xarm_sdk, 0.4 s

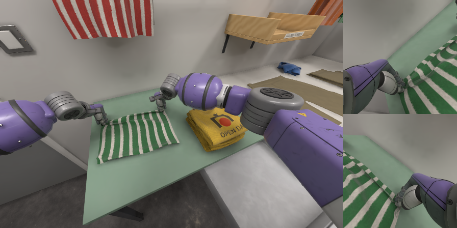R 649 57 826, 0 0 -100, 90 44 0, 0, tips 15 41 125, 22 48 125, 8 50 126, -13 47 122. L 555 328 825, 0 0 -100, -98 -19 0, 0, tips 14 -42 125, 23 -51 126, 2 -49 126, -13 -47 121. Base. Head 0 45. Camera 187 0 1248, 71 0 -71, 0 -100 0
right.set_servo_cartesian([648.6, 57.5, 826.4, -179.9, -0.1, 116.1])
right.set_gripper_position(0)
right.move_thumb(15.2, 41.5, 124.5)
right.move_index(22.1, 48.4, 125.1)
right.move_middle(8.1, 50.1, 126.4)
right.move_ring(-12.5, 47.0, 121.8)
left.set_servo_cartesian([554.6, 327.7, 825.5, 179.9, 0.1, -78.8])
left.set_gripper_position(0)
left.move_thumb(13.5, -42.4, 124.7)
left.move_index(22.6, -51.4, 126.0)
left.move_middle(1.7, -49.0, 125.6)
left.move_ring(-12.9, -47.2, 121.3)
base.move(0.0, 0.0, 0.0)
head.move(-0.1, 44.9)

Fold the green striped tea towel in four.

right.set_servo_cartesian([650.6, 57.9, 822.9, -180.0, 0.0, 116.1])
right.move_thumb(19.9, 76.7, 105.6)
right.move_index(18.1, 27.5, 115.0)
right.move_middle(4.7, 37.6, 119.2)
right.move_ring(-12.5, 47.0, 121.9)
left.set_servo_cartesian([555.3, 328.4, 822.1, 180.0, 0.1, -78.8])
left.move_thumb(19.6, -78.9, 104.8)
left.move_index(18.6, -28.8, 114.6)
left.move_middle(4.5, -38.3, 119.7)
